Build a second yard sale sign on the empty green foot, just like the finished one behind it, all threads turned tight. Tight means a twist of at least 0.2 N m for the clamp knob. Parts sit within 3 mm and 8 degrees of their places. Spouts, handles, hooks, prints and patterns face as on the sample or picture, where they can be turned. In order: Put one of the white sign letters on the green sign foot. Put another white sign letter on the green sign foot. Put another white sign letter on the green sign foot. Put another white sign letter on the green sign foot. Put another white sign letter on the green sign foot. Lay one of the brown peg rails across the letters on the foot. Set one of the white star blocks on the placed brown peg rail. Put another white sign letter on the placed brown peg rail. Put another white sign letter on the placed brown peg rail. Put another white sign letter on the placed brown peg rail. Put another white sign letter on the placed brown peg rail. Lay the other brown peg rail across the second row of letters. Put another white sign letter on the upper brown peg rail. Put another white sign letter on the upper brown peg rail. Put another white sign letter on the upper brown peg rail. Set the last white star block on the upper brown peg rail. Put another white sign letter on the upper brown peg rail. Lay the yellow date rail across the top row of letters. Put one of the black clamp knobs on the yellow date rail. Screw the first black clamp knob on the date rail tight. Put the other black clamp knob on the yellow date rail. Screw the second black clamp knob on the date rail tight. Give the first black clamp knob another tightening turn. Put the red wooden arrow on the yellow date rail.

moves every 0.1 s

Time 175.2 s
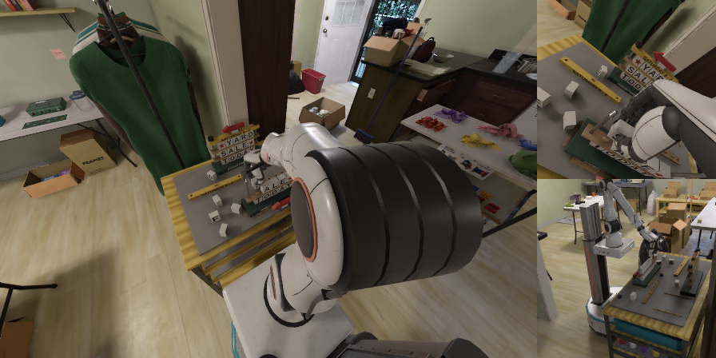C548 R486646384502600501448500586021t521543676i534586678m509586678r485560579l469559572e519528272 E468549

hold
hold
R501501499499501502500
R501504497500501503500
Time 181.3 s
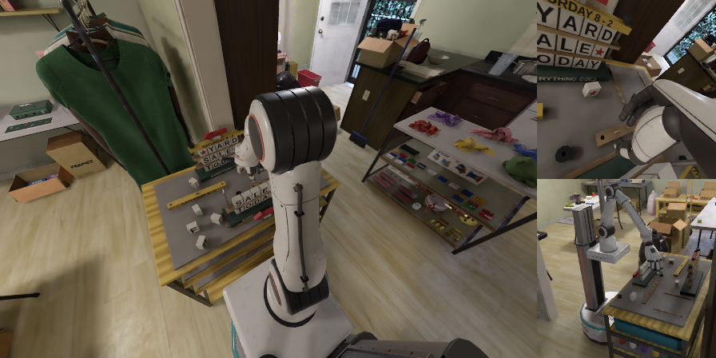C548 R483666411500600502523498597037t521537676i534596678m509596678r486557594l470555585e508532306 E468549

hold
hold
hold
Rt500498501i499503501m499499499
Rt500486503i498517503m498485489
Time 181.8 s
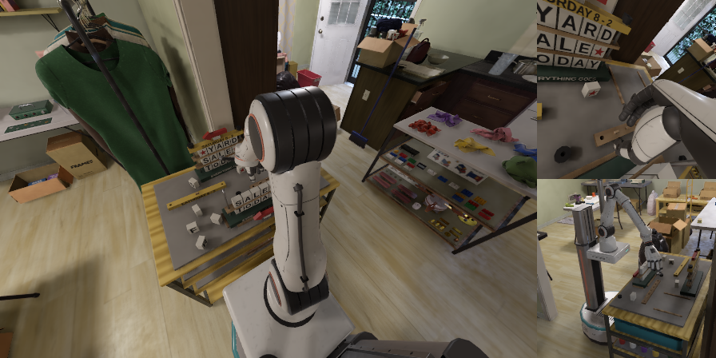C548 R483666411500600502523498597038t521537676i534596679m509596678r486557594l470555585e507532306 E468549

Rt500469503i494531502m498469465
Rt501461500i491542498m500469444
Rt501463497i491534496m501483449
Rt500475496i493522496m502495467
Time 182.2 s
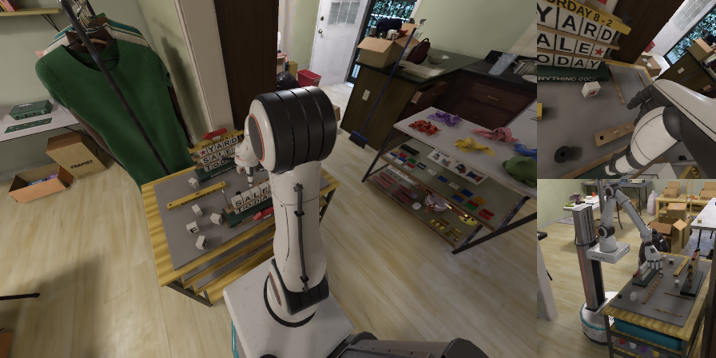C548 R483666411500600502523498597089t522493677i524644678m508562618r486557594l470555585e507532306 E468549

Rm501498486
Rm500499492
Rt500499500i500499500m500501495
R501494500500501500500t500506501i500494501
